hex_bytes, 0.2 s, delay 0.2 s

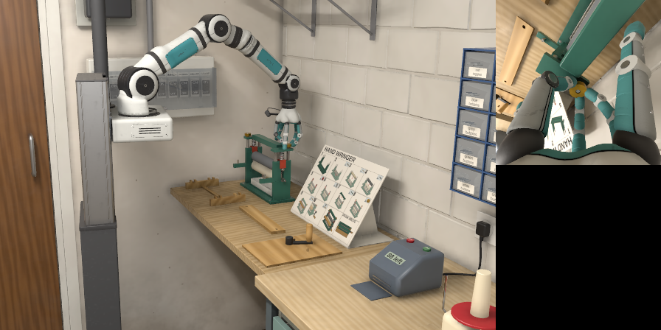R 171 507 2365, 1 100 0, 99 -1 11, 23, tips 0 -18 145, 98 -32 141, 11 16 145, -10 19 146, -100 -33 140. Base. Camera 1598, 0 25 97, 100 -1 0

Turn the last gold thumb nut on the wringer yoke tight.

8047FE7FA7FE80A7E3D728007EF81080080080081280C8027F880E80E800800800800800800
